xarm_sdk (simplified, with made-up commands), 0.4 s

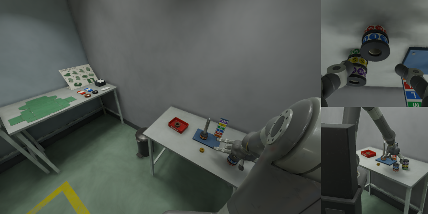R 452 -299 904, 41 -26 -88, 53 85 0, 71, tips 0 -48 176, 30 124 157, 0 46 178, -30 124 157. Base. Camera 28 160 1544, 82 4 -57, 4 -100 0
arm.set_servo_cartesian([451.7, -298.5, 904.1, 179.8, 28.9, 147.7])
arm.set_gripper_position(398)
arm.move_thumb(0.0, -48.3, 175.7)
arm.move_index(30.3, 124.3, 157.3)
arm.move_middle(0.0, 46.4, 178.1)
arm.move_ring(-30.3, 124.4, 156.9)
base.move(0.0, 0.0, 0.0)

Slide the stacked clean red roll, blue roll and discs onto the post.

arm.set_servo_cartesian([452.4, -297.7, 873.2, 179.9, 28.9, 147.7])
arm.set_gripper_position(402)
arm.move_thumb(0.0, -48.7, 175.7)
arm.move_index(30.3, 124.5, 157.6)
arm.move_middle(0.0, 46.7, 178.2)
arm.move_ring(-30.3, 124.5, 156.8)
